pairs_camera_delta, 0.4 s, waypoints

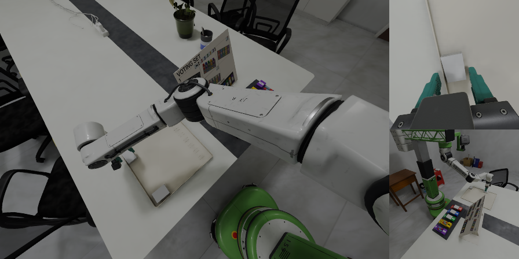R -323 116 607, 0 42 91, 72 -63 29, 56. Base. Head -42 65. Camera 657, 0 -42 -91

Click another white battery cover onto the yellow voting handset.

position x=-1 y=+12 z=+28 rotation rx=+0.0 ry=-0.4 rz=-0.8 | base forward=+0 left=+0 turn_left=+0.0 | head pan=+0.0 tilt=-0.1
